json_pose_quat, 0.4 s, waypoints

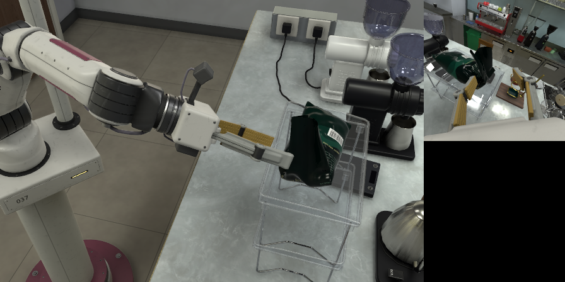R 731 344 1309, 52 75 -40, 83 -34 43, 90. Camera 1114 -41 1843, -60 40 -69, 56 83 0
{"arm": {"position": [0.731, 0.344, 1.309], "rotation": [0.127, -0.625, -0.558, -0.531], "gripper": 0.090}}

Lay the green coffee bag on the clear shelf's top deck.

{"arm": {"position": [0.718, 0.322, 1.324], "rotation": [0.127, -0.624, -0.560, -0.530]}}
